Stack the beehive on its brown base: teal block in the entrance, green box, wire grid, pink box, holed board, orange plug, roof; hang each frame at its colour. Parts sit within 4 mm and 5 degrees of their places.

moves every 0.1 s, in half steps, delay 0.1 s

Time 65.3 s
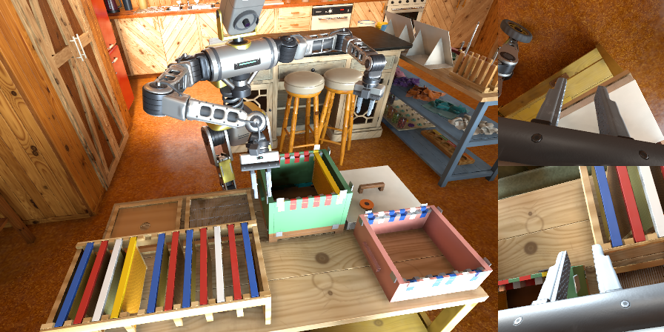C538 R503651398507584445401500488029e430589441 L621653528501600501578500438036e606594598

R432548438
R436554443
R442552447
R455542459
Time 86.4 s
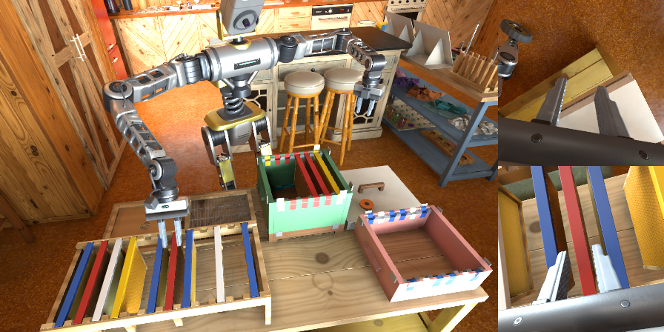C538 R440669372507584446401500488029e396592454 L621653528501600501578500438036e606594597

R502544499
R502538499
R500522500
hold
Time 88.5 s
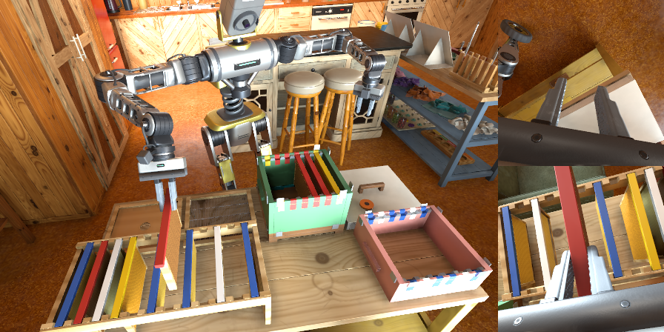C538 R447632378506584446401500488018e392584458 L621653527501600501578500438036e606594598

R581466564e517478489
R582480566e526476484
R583484567e530474483
R583488569
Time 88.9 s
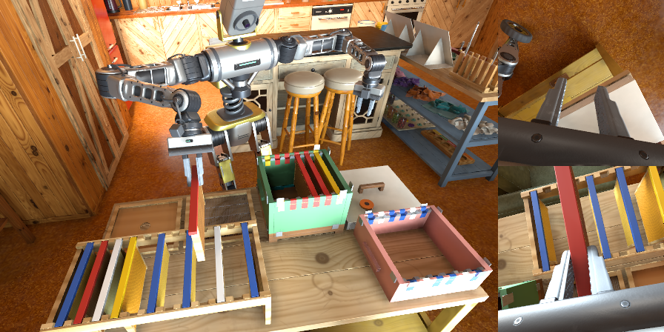C538 R462627391506584446401500488018e395581456 L621653528501600501578500438036e606594598

R585488569
R585488567
R585488567
R583488569e568466477
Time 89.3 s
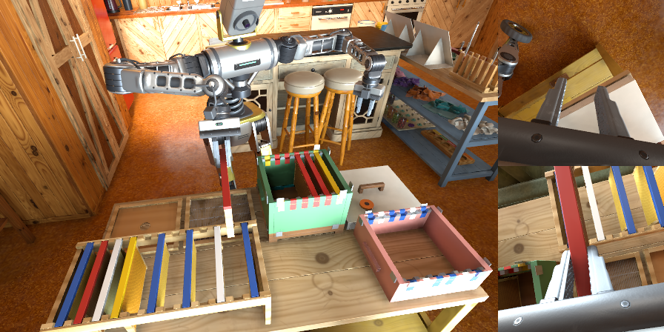C538 R481624406506584446401500488018e405576451 L621653528501600501578500438036e606594597

R583488569e576464480
R585490567e581468483
R585490567e586472485
R585490567e590474490
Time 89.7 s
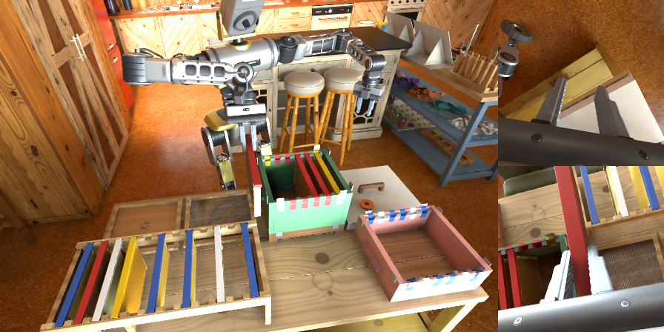C538 R499622422506584446401500488018e421569447 L621653528501600501578500438036e606595597

R583494569e595478497
R585498569e599484504
R585502567e602488509
R582504566e599492514
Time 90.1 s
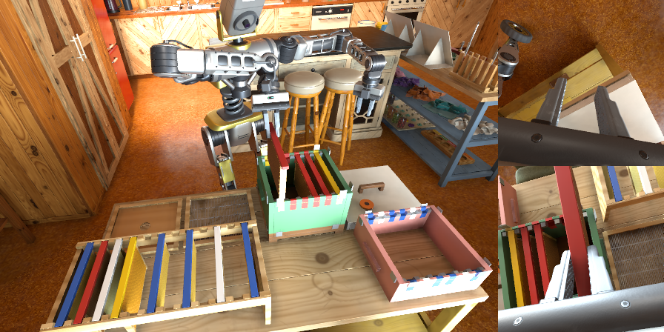C538 R517621437506584446401500488018e442564446 L621653528501600501578500438036e606595597

R577506563e592496519
R561506550e571500518
R540506534e548502514
R519504516e522500509
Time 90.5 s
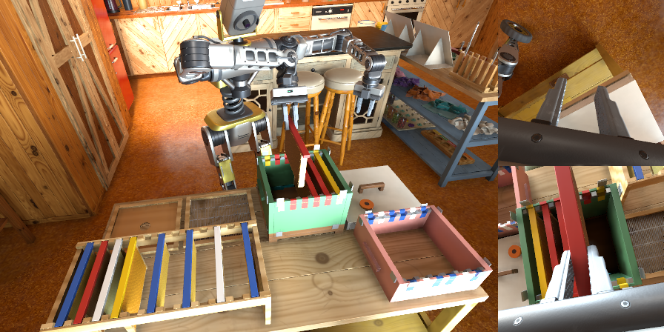C538 R532623449506584446401500488018e462563450 L621653528501600501578500438036e606594597

R506500504
hold
hold
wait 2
R499516498
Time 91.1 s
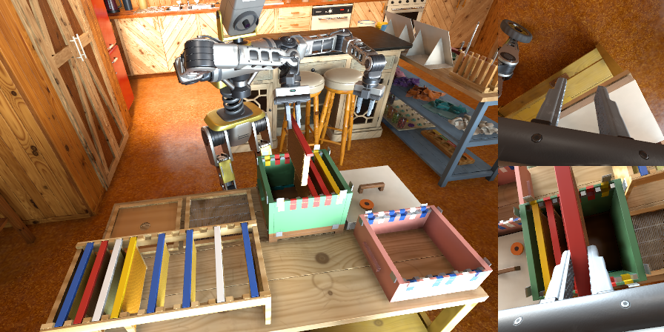C538 R533623451507584446401500488018e465563451 L621653528501600501578500438036e606595598

R497536499
R498562501
R500580500498500501500
R500590500
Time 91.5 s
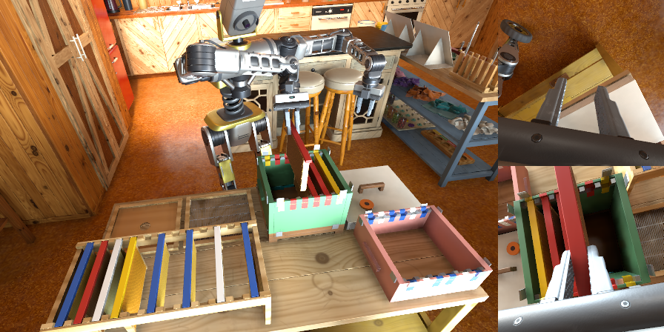C538 R533631450507584446401500488018e466567450 L621653528501600501578500438036e606595598

R500592500e521544494
R500590500e519546495
R498584501e518542497
R498564501
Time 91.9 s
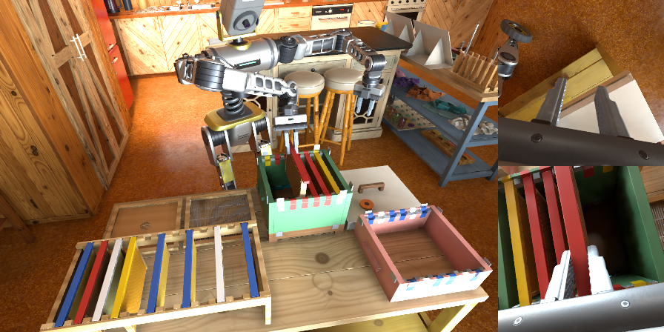C538 R533651450506583445401500488018e471577449 L621653528501600501578500438036e606594598

R500542500
R501520502
hold
hold
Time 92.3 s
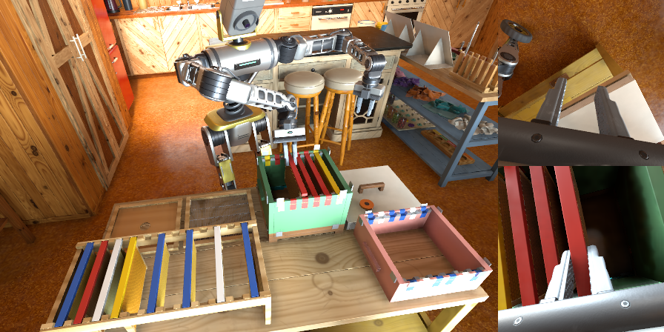C538 R533661450506583445401500488018e473583449 L621653528501600501578500438036e606594598

hold
hold
R499498498
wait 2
R500498500
